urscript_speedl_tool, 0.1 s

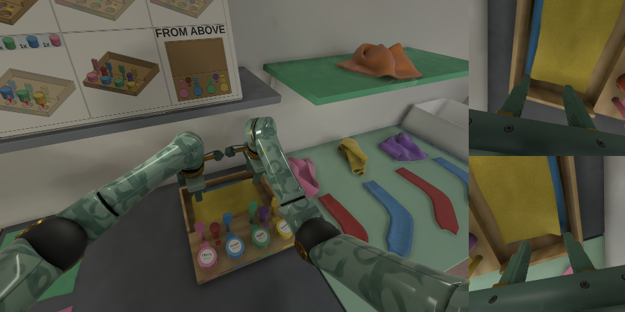R 63 498 453, -5 99 15, -34 -16 93, 48. L -123 500 382, -5 99 15, 34 15 -93, 48. Base. Head -12 42. Camera 598, 0 67 74, 100 0 0

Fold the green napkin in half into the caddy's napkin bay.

speedl(in_tool([0.000, 0.000, 0.000, 0.00, 0.00, 0.00]), a=5) # right
rq_move(143) # right
speedl(in_tool([0.004, 0.000, 0.000, 0.00, 0.00, 0.00]), a=5) # left
rq_move(144) # left
set_base([0.000, 0.088, 0.10])
set_head([0.00, 0.00])
